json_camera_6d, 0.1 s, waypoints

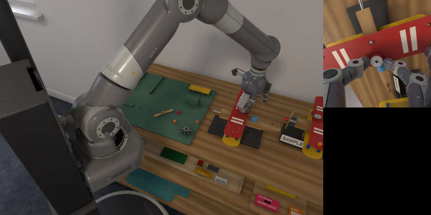R 372 -5 1043, 2 74 67, 73 -47 50, 25, tips 0 -26 175, 30 99 174, 0 23 178, -30 99 174. Base. Camera 1636, -2 -74 -67
{"arm": {"position": [0.372, -0.005, 1.043], "rotation": [-0.687, -0.478, 0.547, 0.726, -0.471, 0.501], "gripper": 0.025, "thumb": [0.000, -0.026, 0.175], "index": [0.030, 0.099, 0.174], "middle": [0.000, 0.023, 0.178], "ring": [-0.030, 0.099, 0.174]}, "base": [0.000, 0.000, 0.000]}

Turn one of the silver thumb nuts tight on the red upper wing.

{"arm": {"position": [0.373, -0.005, 1.043], "rotation": [-0.998, -0.025, 0.057, 0.059, -0.672, 0.738], "gripper": 0.029, "thumb": [0.000, -0.027, 0.176], "index": [0.030, 0.121, 0.161], "middle": [0.000, 0.025, 0.178], "ring": [-0.030, 0.122, 0.159]}, "base": [0.000, 0.000, 0.000]}
